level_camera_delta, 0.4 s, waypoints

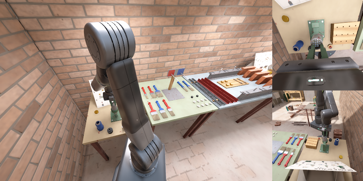R -182 563 479, 1 100 -1, 97 0 24, 18. Base. Camera 768, 0 66 75, 100 0 0

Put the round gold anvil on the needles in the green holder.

R498496500 B500500500
